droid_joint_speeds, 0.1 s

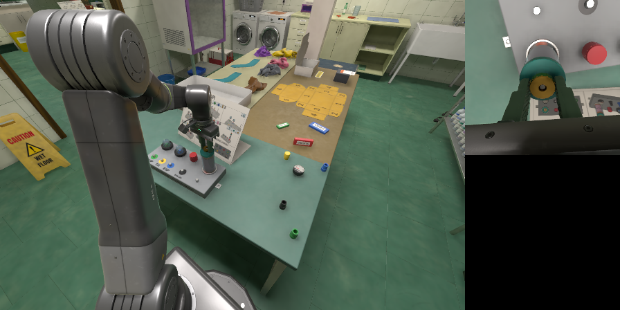R joints 53 35 83 0 62 -144, 308 -442 177, 0 0 -100, 100 2 0, 29. Torso joints 472. Base. Head -52 45. Camera -120 -67 696, 43 -56 -71, -79 -62 0

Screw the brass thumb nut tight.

[0.03, 0.01, -0.04, 0.08, 0.06, 1.14, 1.00, 0.000, 0.000, 0.000, 0.00, 0.00, 0.00]
